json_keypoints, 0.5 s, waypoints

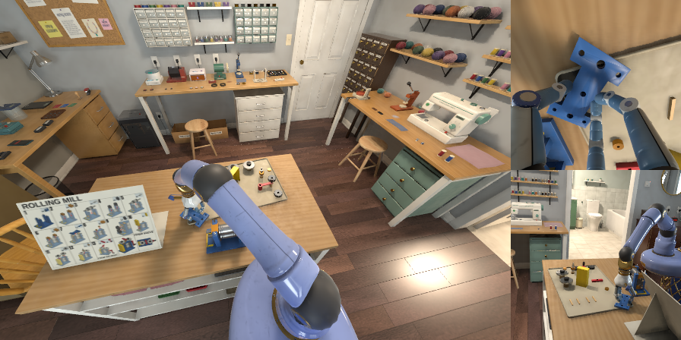R 512 348 26, -2 1 -100, 78 -62 -2, 23, tips 0 -47 146, 5 4 145, -5 3 145. Base. Camera 20 137 784, 69 -12 -72, -17 -98 0
{"arm": {"points": [514.2, 346.0, 146.1, 495.1, 360.9, 26.7, 529.0, 334.2, 25.7], "thumb": [0.0, -46.6, 146.1], "index": [5.1, 3.5, 145.1], "middle": [-4.9, 3.5, 145.0]}, "base": [0.0, 0.0, 0.000]}

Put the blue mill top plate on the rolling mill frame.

{"arm": {"points": [513.5, 345.9, 142.3, 499.6, 356.9, 22.7, 522.8, 338.7, 22.0], "thumb": [0.0, -41.0, 145.9], "index": [-0.9, -0.8, 142.1], "middle": [1.1, -0.9, 142.0]}, "base": [0.0, -0.2, 0.000]}
